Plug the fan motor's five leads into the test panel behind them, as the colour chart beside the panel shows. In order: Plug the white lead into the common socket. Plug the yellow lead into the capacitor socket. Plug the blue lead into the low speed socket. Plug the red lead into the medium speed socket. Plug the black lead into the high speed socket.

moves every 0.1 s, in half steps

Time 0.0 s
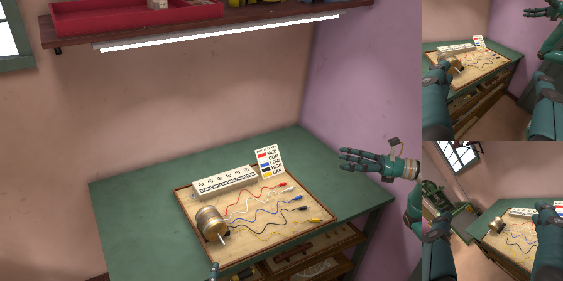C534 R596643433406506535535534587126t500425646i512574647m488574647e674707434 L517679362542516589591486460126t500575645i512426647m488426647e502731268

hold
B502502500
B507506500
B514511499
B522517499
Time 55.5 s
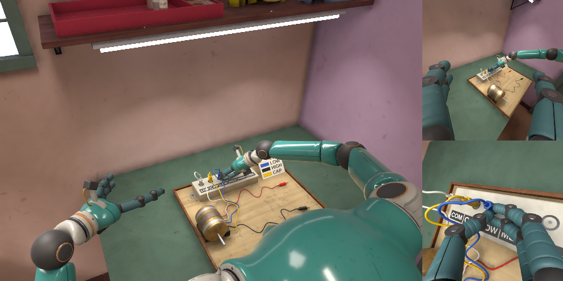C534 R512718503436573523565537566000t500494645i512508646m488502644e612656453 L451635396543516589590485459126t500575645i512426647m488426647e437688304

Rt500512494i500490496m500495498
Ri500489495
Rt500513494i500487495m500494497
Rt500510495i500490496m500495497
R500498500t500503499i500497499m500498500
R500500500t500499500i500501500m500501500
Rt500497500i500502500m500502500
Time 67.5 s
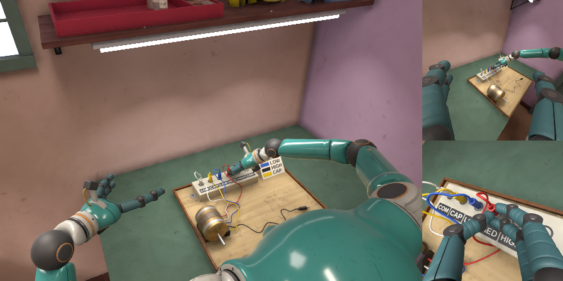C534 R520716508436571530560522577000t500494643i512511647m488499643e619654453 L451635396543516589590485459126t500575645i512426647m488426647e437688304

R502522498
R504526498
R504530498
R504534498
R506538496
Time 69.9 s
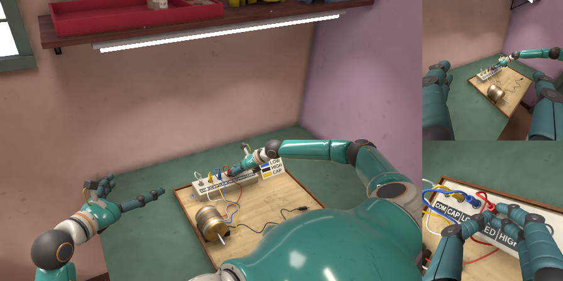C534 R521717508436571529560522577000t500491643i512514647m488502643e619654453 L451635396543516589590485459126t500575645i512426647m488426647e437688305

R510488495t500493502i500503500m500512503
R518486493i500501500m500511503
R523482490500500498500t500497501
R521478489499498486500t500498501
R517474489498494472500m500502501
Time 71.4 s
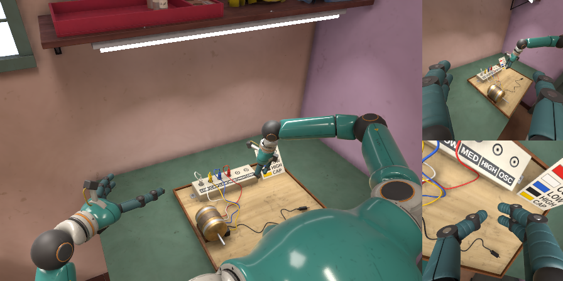C534 R550705492497598522554483583016t500483646i512516647m488516647e620631455 L451635396543516589590485459126t500575645i512426647m488426647e437688304

R562508462496496464500
R564510460494496462500e496486500
R564512462494496464500e494488500
R562516462494494464500
R562520462494494464500
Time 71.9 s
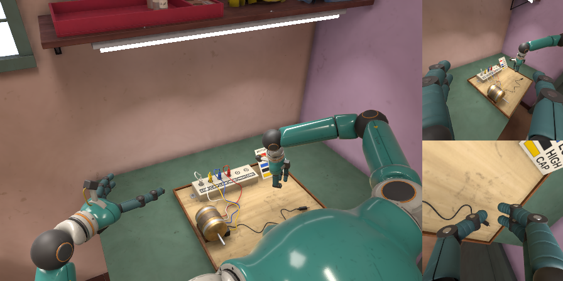C534 R568708481529594518542471586016t500483646i512516647m488516647e620629455 L451635396543516589590485459126t500575645i512426647m488426647e437688304

R560524464494496464500
R554526466492496464500
R548530469492494464500
R540534475492494464500
R531536480492494466500
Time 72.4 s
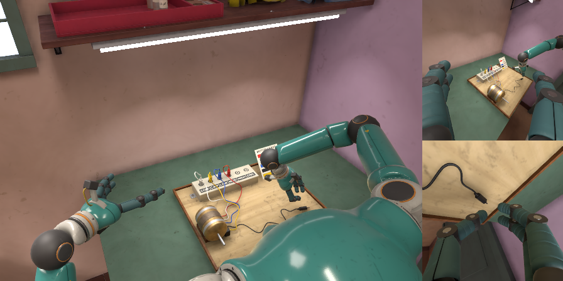C534 R582714473555582514528465589016t500483646i512516647m488516647e615634456 L451635396543516589590485459126t500575645i512426647m488426647e437688304

R521536485492494468500
R511532491494494472500
R504520496497496482500
hold
hold
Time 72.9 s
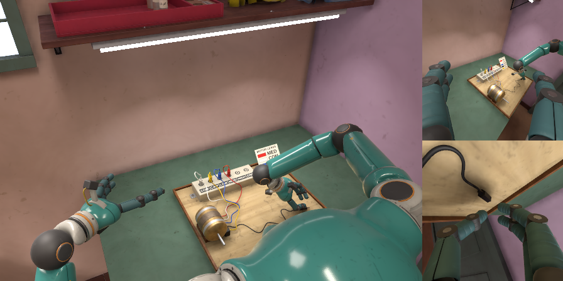C534 R586722470572568513516465592016t500483646i512516647m488516647e606641456 L451635396543516589590485459126t500575645i512426647m488426647e437688304

hold
R500514500498500500500
R500526500496502500500e492510501
R500526498
R498520498
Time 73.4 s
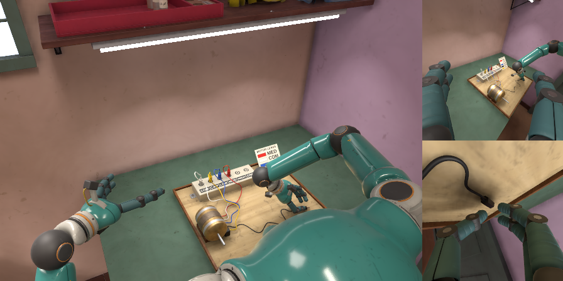C534 R586726470572568511517466593016t500483646i512516647m488516647e605643456 L451635396543516589590485459126t500575645i512426647m488426647e437688304

R500516500
R502516500
hold
hold
hold
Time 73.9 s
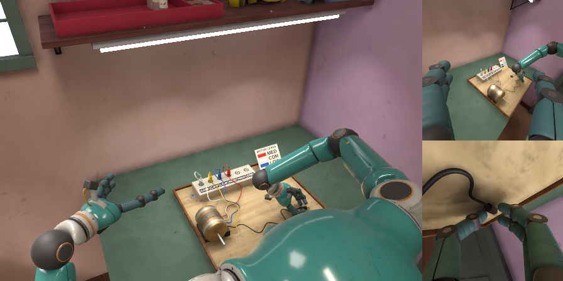C534 R586728470572568512517466593016t500483646i512516647m488516647e604645456 L451635396543516589590485459126t500575645i512426647m488426647e437688305

hold
hold
R498500500
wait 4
R500502500502500502500t500504500i500495500m500495500
Rt500505500i500494500m500494500
R500502500500500500500t500505500i500494500
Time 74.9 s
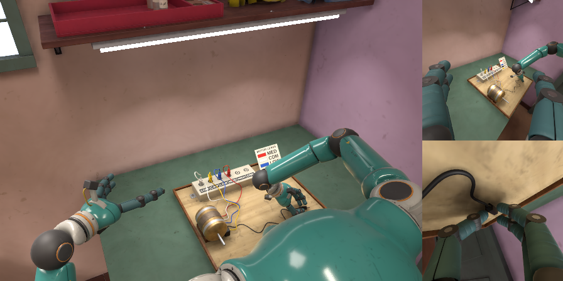C534 R586729470572569512517466592011t500486646i512513647m488513647e604645456 L451635396543516589590485459126t500575645i512426647m488426647e437688305

Rt500505500i500494500m500494500
Rt500501500i500498500m500494500
Ri500499499m500494500
Rt500510496i500490496m500493497
Rt500520490i500483492m500488493
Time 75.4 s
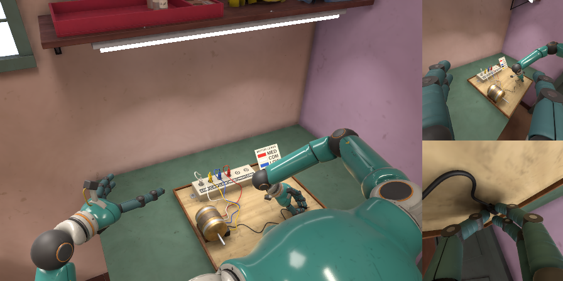C534 R586729470572568512517466592003t500488646i512511647m488505647e604645456 L451635396543516589590485459126t500575645i512426647m488426647e437688305

Rt500527484i500476488m500483489
Rt500524486m500487492
Rm500488493
Rm500489494
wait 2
R500494500
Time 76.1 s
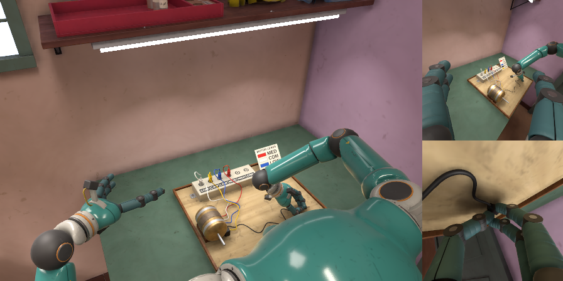C534 R586729470572568512517466592000t500494643i512511647m488499642e604645456 L451635396543516589590485459126t500575645i512426647m488426647e437688305

R498486500
R496478502
R496472504500502504500
R491462509501504516500
R485454513502508528500
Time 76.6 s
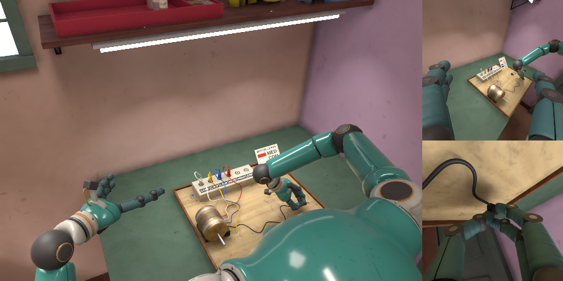C534 R585722471568572511520466592000t500494643i512511647m488499642e607640456 L451635396543516589590485459126t500575645i512426647m488426647e437688305

R479454515502510532500
R473458520502510534500
R466462524502510534500
R462466529502510534500
R458470531502510534500e524476494
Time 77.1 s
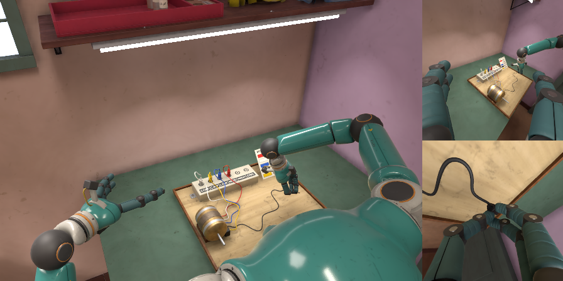C534 R577712476546588508536473589000t500494643i512511647m488499642e618632455 L451635396543516589590485459126t500575645i512426647m488426647e437688305

R456474533502510536500
R452478533502510534500
R450482533502510534500
R448484535502510536500
R448488537502510536500
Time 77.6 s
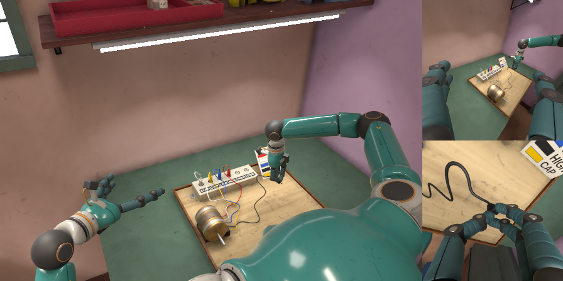C534 R562705486512599507553487584000t500494643i512511647m488499642e622630455 L451635396543516589590485459126t500575645i512426647m488426647e437688304

R448490537502510536500
R448492535502508534500
R450498535502508534500
R450502535502510536500e504514500
R454504535502510536500
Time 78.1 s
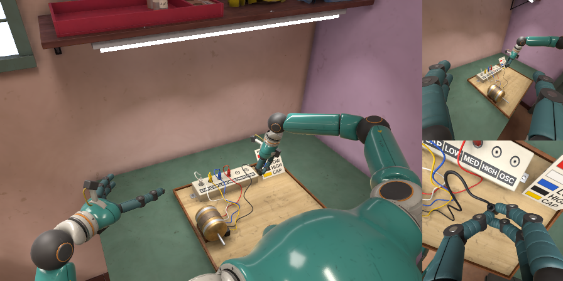C534 R547704496480598509561505579000t500494643i512511647m488499642e623633455 L451635396543516589590485459126t500575645i512426647m488426647e437688304

R458504533502510536500
R462506529502510534500
R466510526504510534500
R470514524504510536500
R475516522502510536500
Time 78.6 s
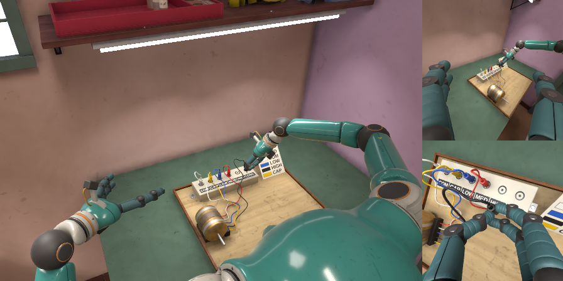C534 R536706504451586515564524573000t500494643i512511647m488499642e625642454 L451635396543516589590485459126t500575645i512426647m488426647e437688305

R483516519502510536500
R489516515502510534500
R496512506501506520500
R498504502
hold
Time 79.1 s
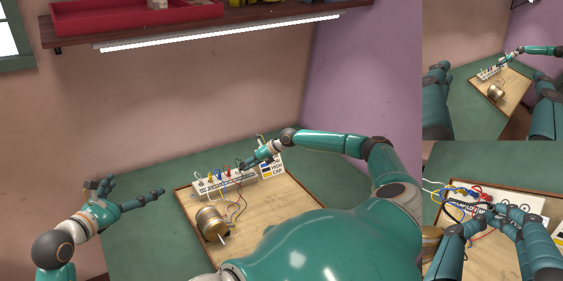C534 R533709508434573519561537570000t500494643i512511647m488499642e629650451 L451635396543516589590485459126t500575645i512426647m488426647e437688305

R500500498500500500500
hold
hold
hold
R493504512504500500500
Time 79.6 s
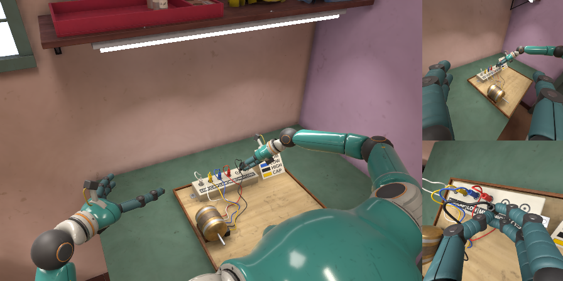C534 R533709507434573519561537570000t500494643i512511647m488499642e629650451 L451635396543516589590485459126t500575645i512426647m488426647e437688305

R487508523508500497500
R487512521508500495500
R491512517508500495500
R493514511508500497500
R496514506508500497500
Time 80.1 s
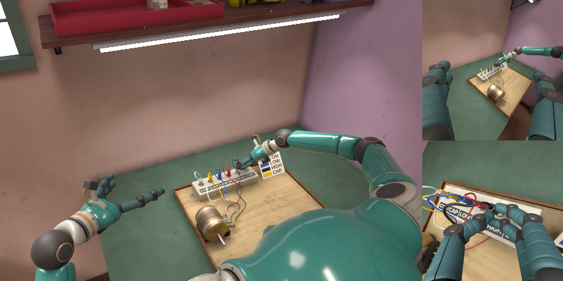C534 R530711512436573524562530572000t500494643i512511647m488499642e624651452 L451635396543516589590485459126t500575645i512426647m488426647e437688305

R500514502
R500512500
R500510500
R500510500
R500512500
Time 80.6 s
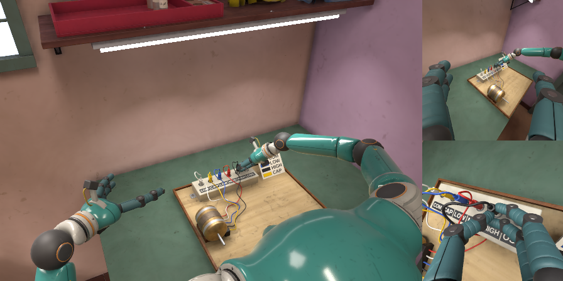C534 R530714513436573526562529573000t500494643i512511647m488499642e623653452 L451635396543516589590485459126t500575645i512426647m488426647e437688305

R502516498
R504520498
R504522498
R502520500
R502526498
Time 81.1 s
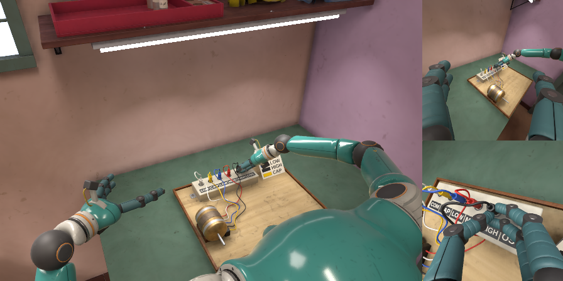C534 R530716513436572526562529573000t500494643i512511647m488499642e623654452 L451635396543516589590485459126t500575645i512426647m488426647e437688305

R502530498e494506500
R504534496
R504538496498500496500
R502532498
hold
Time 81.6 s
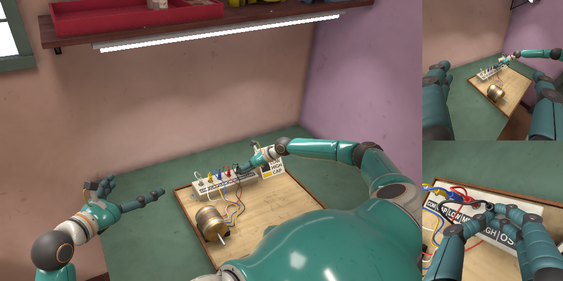C534 R530718513435571527562528573000t500494643i512509646m488499642e623655451 L451635396543516589590485459126t500575645i512426647m488426647e437688305

R502530496
hold
hold
R502522498
R500512498
R500504500
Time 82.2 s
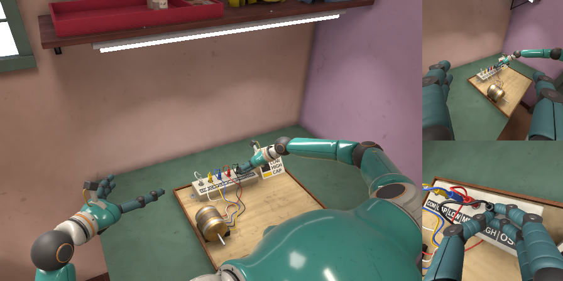C534 R530718513436572527562528573000t500494643i512509646m488498642e623655452 L451635396543516589590485459126t500575645i512426647m488426647e437688304

R500496500
R498496502
hold
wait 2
R498500500t500516491i500482492m500492496
R498504500t500506498i500494498m500497499
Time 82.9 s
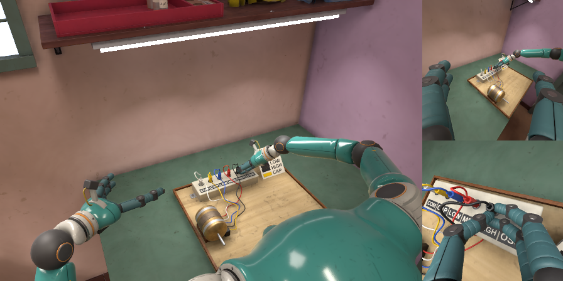C534 R530718513437573526562528573000t500494643i512510646m488499642e623654452 L451635396543516589590486459126t500575645i512426647m488426647e437688305

Rt500499500i500501500m500501500
R500502500t500498500i500502500m500502500
R500500500t500497500i500503500m500503500
R500496500t500496500i500504500m500504500
R504490498t500491501i500505500m500511502
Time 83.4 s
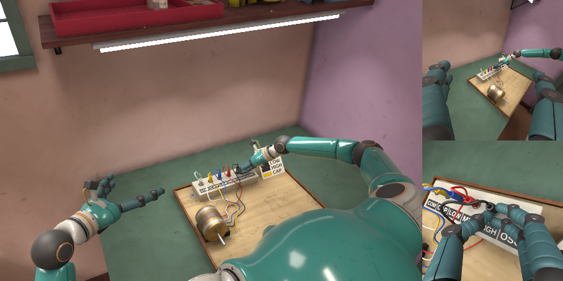C534 R530718513437573526562528573000t500492643i512512647m488501643e623654452 L451635396543516589590485459126t500575645i512426647m488426647e437688305

R510488495t500490502i500503500m500512503
R518486493t500493502m500511503
R523482488t500498501
R529466480m500504501
R530454472
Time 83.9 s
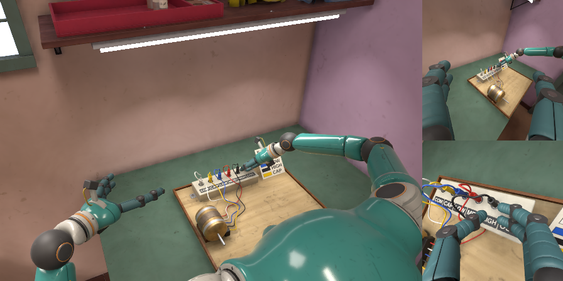C534 R535712510437573526563528573016t500483645i512516647m488514646e630649451 L451635396543516589590485459126t500575645i512426647m488426647e437688305

R532448468
R532448468e545454485
R532448468
R530452470
R519476481
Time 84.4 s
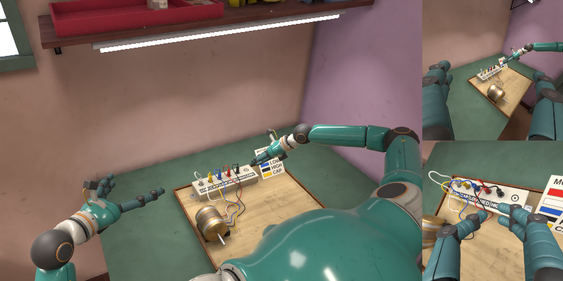C534 R544697501437573526563528573016t500483645i512516647m488515646e643638446 L451635396543516589590485459126t500575645i512426647m488426647e437688304

R506490494
hold
hold
hold
hold
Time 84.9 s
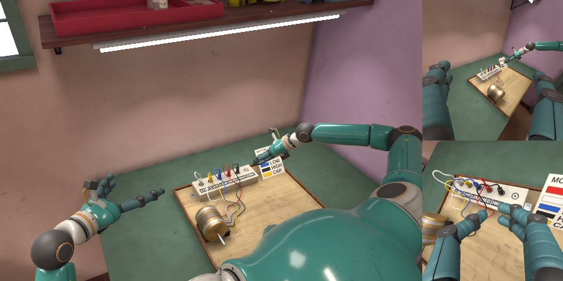C534 R545696500436573526562529573016t500483645i512516647m488515646e644637446 L451635396543516589590485459126t500575645i512426647m488426647e437688304

hold
hold
hold
hold
hold
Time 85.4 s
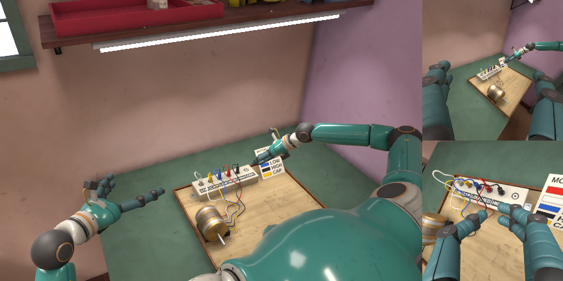C534 R545696500436573526562529573016t500483645i512516647m488515646e644637446 L451635396543516589590485459126t500575645i512426647m488426647e437688304

done
